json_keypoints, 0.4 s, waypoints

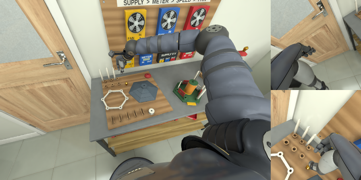R 658 -162 170, -3 13 -99, 99 11 -1, 15, tips 15 26 124, 15 68 125, 6 43 74, -10 40 66, -21 39 60. L 421 340 312, 0 0 -100, -100 0 0, 96, tips 15 12 123, 21 -106 124, 4 -106 125, -13 -107 122, -28 -104 102. Base. Camera 121 -32 598, 59 -27 -76, -41 -91 0
{"right": {"points": [661.1, -177.9, 289.1, 640.8, -163.9, 170.4, 675.1, -160.0, 170.0], "thumb": [15.1, 25.9, 124.1], "index": [15.2, 67.7, 125.4], "middle": [5.9, 43.2, 73.7], "ring": [-9.5, 40.4, 66.1], "little": [-21.0, 39.2, 59.6]}, "left": {"points": [420.7, 339.9, 432.2, 362.7, 339.9, 312.2, 478.7, 340.0, 312.2], "thumb": [15.1, 12.0, 123.1], "index": [21.1, -105.7, 124.2], "middle": [4.0, -106.3, 125.3], "ring": [-12.5, -106.8, 121.6], "little": [-28.1, -104.4, 102.2]}, "base": [0.0, 0.0, 0.000]}

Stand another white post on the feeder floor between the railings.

{"right": {"points": [772.2, -63.4, 279.6, 753.8, -48.5, 160.7, 788.2, -46.1, 160.7], "thumb": [15.2, 25.8, 124.1], "index": [15.1, 67.4, 125.6], "middle": [5.8, 43.5, 73.3], "ring": [-9.6, 40.6, 66.1], "little": [-21.2, 39.1, 59.4]}, "left": {"points": [420.5, 339.7, 432.2, 362.6, 339.7, 312.2, 478.6, 339.7, 312.3]}, "base": [-0.2, 0.0, 0.000]}
